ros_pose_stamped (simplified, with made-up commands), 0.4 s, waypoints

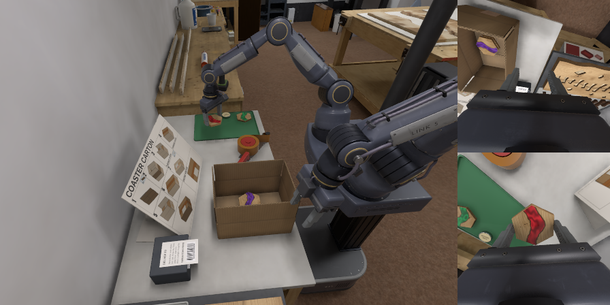R 576 -307 970, 0 0 -100, 68 73 0, 82. L 356 304 1074, 26 4 -97, -16 99 0, 60. Base. Camera 557 619 1591, -4 -74 -68, -100 8 -3
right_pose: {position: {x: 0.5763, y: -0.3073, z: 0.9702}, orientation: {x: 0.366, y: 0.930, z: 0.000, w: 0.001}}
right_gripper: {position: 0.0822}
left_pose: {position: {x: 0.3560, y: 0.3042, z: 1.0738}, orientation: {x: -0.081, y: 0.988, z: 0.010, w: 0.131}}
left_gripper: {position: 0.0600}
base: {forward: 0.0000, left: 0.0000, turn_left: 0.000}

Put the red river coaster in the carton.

right_pose: {position: {x: 0.5364, y: -0.1607, z: 1.0233}, orientation: {x: 0.504, y: 0.864, z: 0.000, w: -0.002}}
right_gripper: {position: 0.0702}
left_pose: {position: {x: 0.3558, y: 0.3045, z: 1.0739}, orientation: {x: -0.081, y: 0.988, z: 0.010, w: 0.132}}
base: {forward: 0.0000, left: -0.0001, turn_left: 0.000}
